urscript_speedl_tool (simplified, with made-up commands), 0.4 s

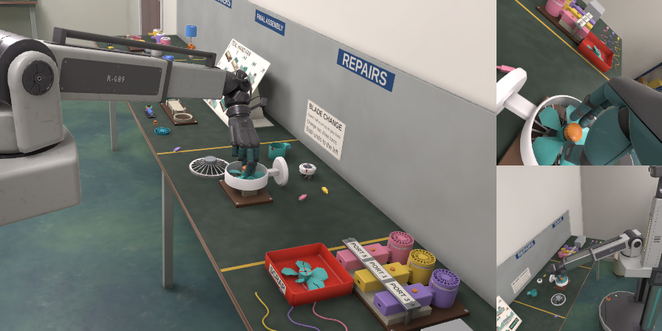R 41 625 1271, -1 100 0, 33 0 -94, 27, tips 15 25 122, 24 68 123, 6 68 123, -7 29 66, -17 31 58. Base. Camera 712, 3 44 90, 100 -7 0

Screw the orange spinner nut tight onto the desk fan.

speedl(in_tool([-0.003, 0.000, -0.001, 0.01, 0.01, -1.97]), a=5)
rq_move(176)
set_thumb([0.000, 0.003, 0.000])
set_index([0.000, 0.004, 0.000])
set_middle([0.000, 0.005, 0.000])
set_ring([-0.002, 0.003, 0.017])
set_little([-0.001, 0.000, 0.014])
set_base([0.000, 0.000, 0.000])
